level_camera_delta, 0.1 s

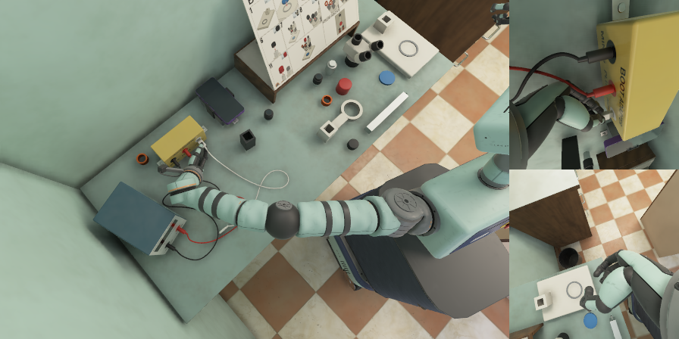R 686 678 652, -61 60 52, 71 70 2, 12, tips 14 22 91, 14 56 91, 5 37 62. L -161 898 321, 19 7 98, -3 -100 8, 2, tips 12 -30 104, 18 -44 105, 1 -46 104. Base. Camera 940, 1 96 26, 100 -1 0

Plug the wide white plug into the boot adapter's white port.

R500500500500500500501t500500500i500500500m500500500 L500500501500500500498t508462476i498526484m503513492 B500500500
